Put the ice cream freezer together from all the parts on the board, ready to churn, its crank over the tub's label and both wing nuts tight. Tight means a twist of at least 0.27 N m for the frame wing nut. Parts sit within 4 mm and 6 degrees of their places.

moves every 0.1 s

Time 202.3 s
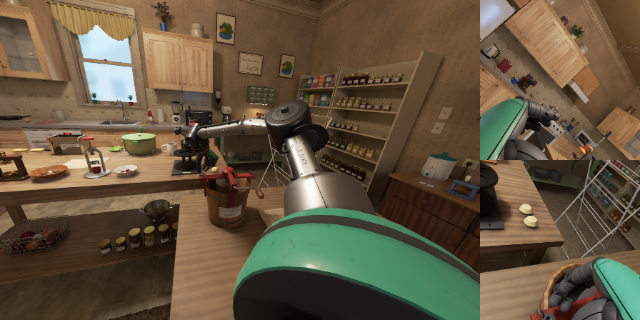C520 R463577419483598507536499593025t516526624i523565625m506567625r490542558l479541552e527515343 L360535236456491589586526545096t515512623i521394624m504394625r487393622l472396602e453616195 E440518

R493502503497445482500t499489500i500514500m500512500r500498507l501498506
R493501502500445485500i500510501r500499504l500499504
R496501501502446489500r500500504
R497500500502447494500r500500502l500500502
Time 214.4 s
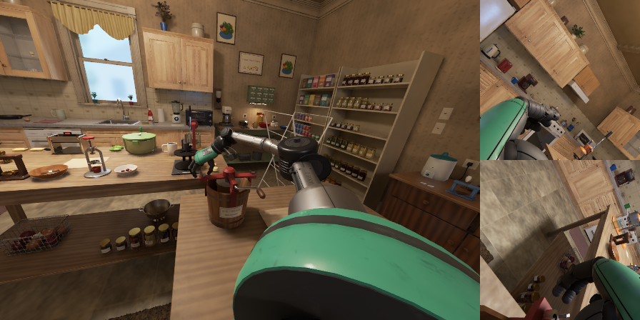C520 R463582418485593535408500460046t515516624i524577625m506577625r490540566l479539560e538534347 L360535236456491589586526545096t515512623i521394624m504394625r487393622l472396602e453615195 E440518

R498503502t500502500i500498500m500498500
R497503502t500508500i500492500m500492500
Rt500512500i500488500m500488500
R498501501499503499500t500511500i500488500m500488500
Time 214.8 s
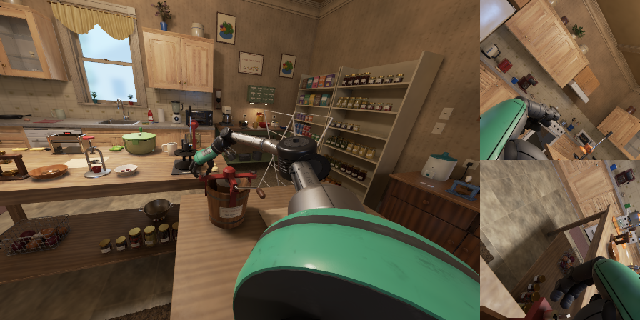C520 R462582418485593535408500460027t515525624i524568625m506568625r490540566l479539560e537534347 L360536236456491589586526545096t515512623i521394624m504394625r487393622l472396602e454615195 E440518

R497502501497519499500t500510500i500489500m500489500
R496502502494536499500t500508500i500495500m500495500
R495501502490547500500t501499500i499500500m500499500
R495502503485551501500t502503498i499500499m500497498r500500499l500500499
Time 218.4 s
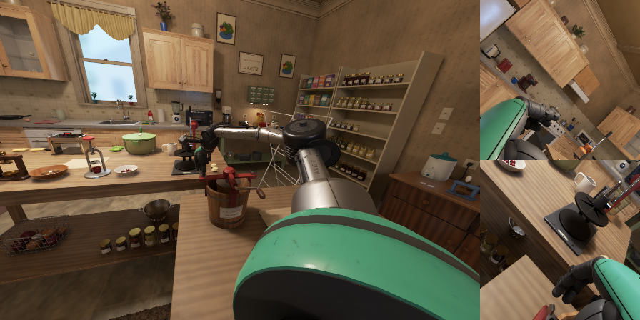C520 R462578418503600502443500582046t515516625i523577626m506577625r490540564l478539557e538524345 L360536236456491589586526545096t515512623i521394624m504394625r487393622l472396602e454616195 E440518

R498502499508448493500r500500502
R498502498513447492500l500500502
R499502498516447492500r500501501
R501504498517448495500
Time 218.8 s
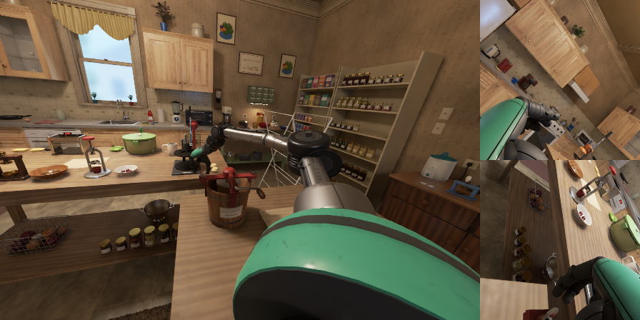C520 R462578418505597525402500521046t515516625i523577626m506577625r490540566l478539559e542530346 L360536236456491589586526545096t515512623i521394624m504394625r487393622l472396602e454616195 E440518

R503508499515449499500
R503511501511456501500
R502515502506466501500l501500500
R499513502502479501500
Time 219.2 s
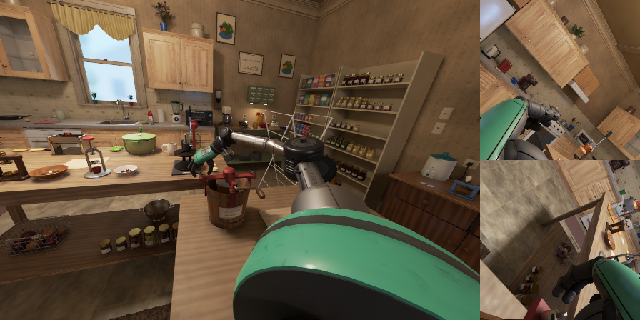C520 R463582418487592536406500465046t515516625i523577626m506577625r490540566l479539559e541534347 L360536236456491589586526545096t515512623i521394624m504394625r487393622l472396602e454616195 E440518

R498508501500490500500
hold
hold
hold
hold
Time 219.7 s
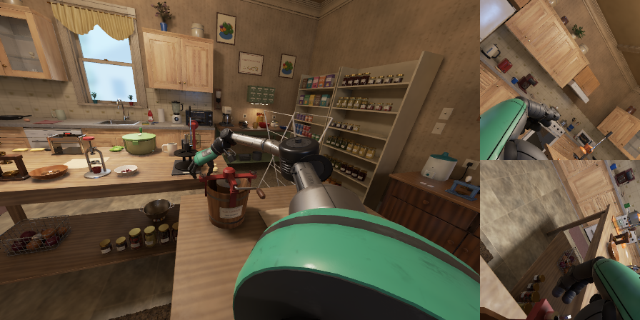C520 R462583418485592535408500460046t515516625i523577626m506577625r490540566l479539559e538535347 L360536236456491589586526545096t515512623i521394624m504394625r487393622l472396602e454616195 E440518

R499501503t500504500i501495500m500497500
R499500504t500510500i501490500m500491500
Rt500512500i500486500m500488500
R498501502499503500500t500512500i500487500m500488500
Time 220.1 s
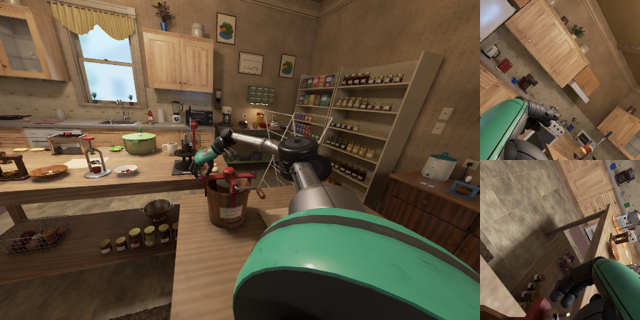C520 R463582418485592535408500460029t515524625i524567626m506569625r490540566l479539559e538535347 L360536236456491589586526545096t515512623i521394624m504394625r487393622l472396602e454616195 E440518

R497502501497519499500t500511500i500492499m500490500
R496502501494536499500t500504500i500496499m500498500
R495502502490547500500t501502499i499497499m500498499
R495502504485551502500t502506498i499496499m500496498r500500498l500500498
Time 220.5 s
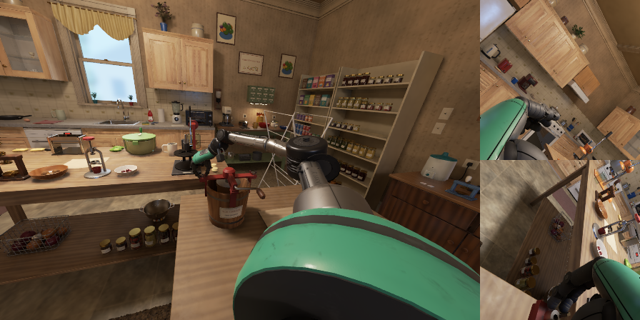C520 R462583418500595530400500502018t514529625i524559625m506565626r490540566l479539559e542533346 L360536236456491589586526545096t515512623i521394624m504394625r487393622l472396602e454616195 E440518

R495502505482553505500t503508497i499496499m500495498r500500497
R496502505482554508500t502509498i500495499m500493498r500500497l501500497e495478495
R498501505487553509500t502509498m500494498r500500497e494474494
R499501504492551507500m500496499r500500497l501501498e491473493
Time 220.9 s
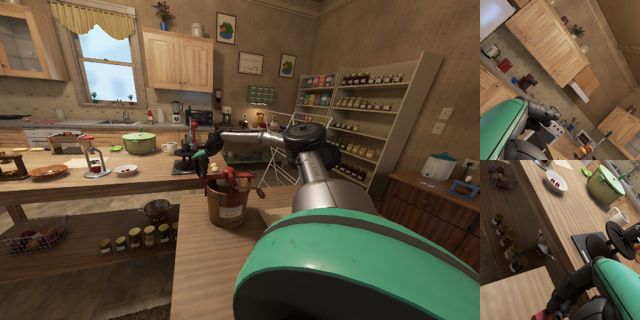C520 R462582418503600505429499570013t514530624i524555625m507561625r490540563l479539556e539524345 L360536236456491589586526545096t515512623i521394624m504394625r487393622l472396602e453615195 E440518

R499501503495550506500r500500497l500500498
R500502503497551506500r500500497l500500498
R501502503498553508500l500500498
R502502502500555513500t503507498r500501497l500501498
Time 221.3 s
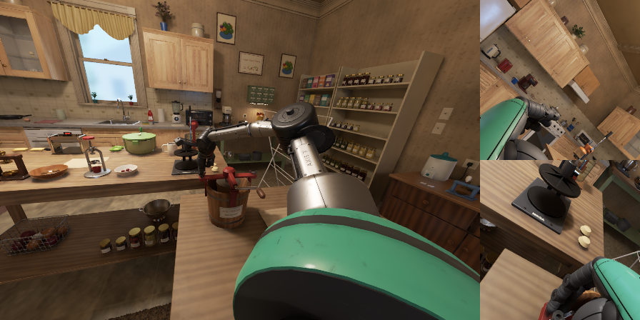C520 R462582419493600500493500600011t514532624i524554624m507561625r490540559l479540554e530515342 L360536236456491589586526545096t515512623i521394624m504394625r487393622l472396602e454615195 E440518

R503502500502555516500l500501498
R504502499506555517500
R503503498508555514500t502508498i499497499m499496499r499501499l500501499e475494495
R501503498508556509500t501507498m499497499e469510501
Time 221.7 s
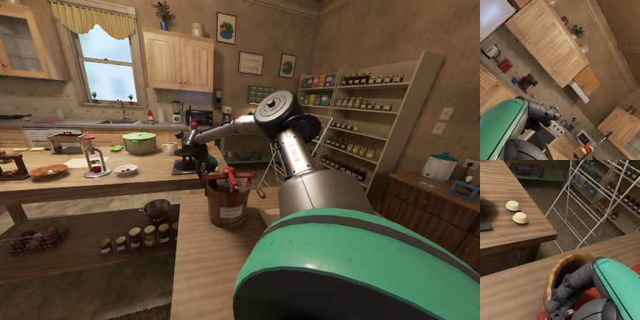C520 R463582419477595520565500576011t516532624i524555625m507561625r490541557l479541552e520511340 L360535236456491589586526545096t515512623i521394624m504394625r487393622l472396602e454615195 E440518

R500503498506552505500t501508498r500502499
R500503498503533502500
R500503499m500498500r500501499
hold
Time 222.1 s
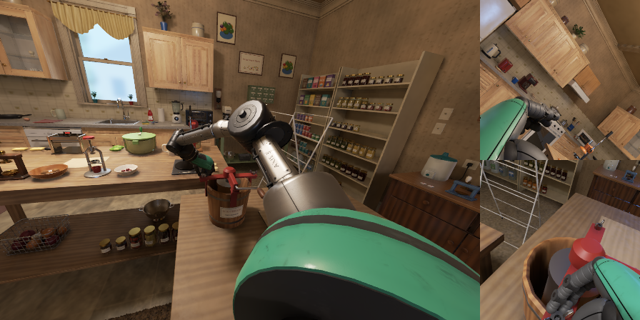C520 R464582418487592536593499536011t516531624i523554624m506560624r490543556l478541551e508517340 L360536236456491589586525545096t515512623i521394624m504394625r487393622l472396602e454615195 E440518

R500503500499500501500
R500503501
Rt500506498i500498499m500499500
R500503500499498500500t500502500i500499500
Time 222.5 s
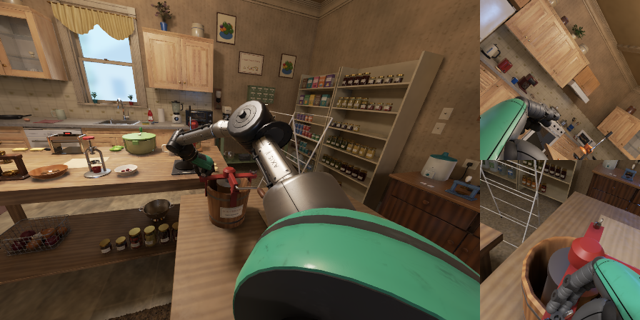C520 R464582419486592535593500536011t516531624i523553624m506560624r490543556l478541551e508517340 L360536236456491589586526545096t515512623i521394624m504394625r487393622l472396602e454615195 E440518

R500502499499494500500t500499500i500501500m500501500
R500498500499484500500t500499500i500502500m500502500
R500494501497473499500t500498500i500503500m500503500
R498490503494459495500t500498500i500503500m500503500
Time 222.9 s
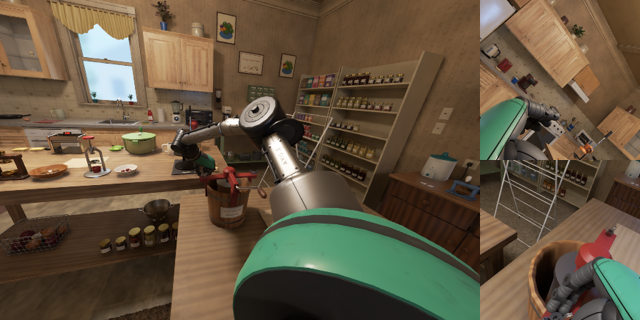C520 R464581418480593530584500554015t516529625i524555624m506561624r490543556l478541551e516514341 L360536236456491589586526545096t515512623i521394624m504394625r487393622l472396602e454615195 E440518

R496490504491450491500t500494500i500509501m500506501r500499502l500499502
R495494504491446486500t499490500i500516501m500512501r500498504
R494499504493446483500t499488500i500518501m500513501r500499503l500498505
R493501503497445483500t499493500r500499506
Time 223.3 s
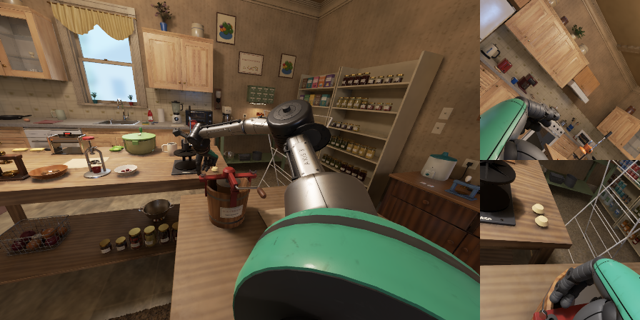C520 R463578418486599504526500597038t515520625i524571626m507573625r490541559l478540554e529515342 L360535236456491589586526545096t515512623i521394624m504394625r487393622l472396602e453615195 E440518

R493501502500445485500
R495501501502446490500r500499505l501500502
R497501501502447494500r500500502
R499501500505448494500r500500502l501500502
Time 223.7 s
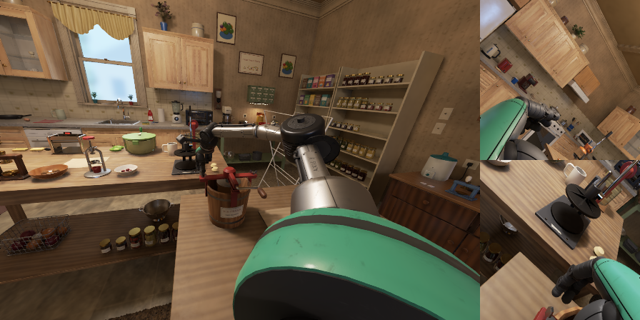C520 R462578418502600501451501587046t515516625i524577626m506577625r490540565l479539557e538522344 L360536236456491589586526545096t515512623i521394624m504394625r487393622l472396602e454615195 E440518

R498501499508448493500
R498501498513447492500l500500502
R499502498516447493500l500500501
R501504498517448496500
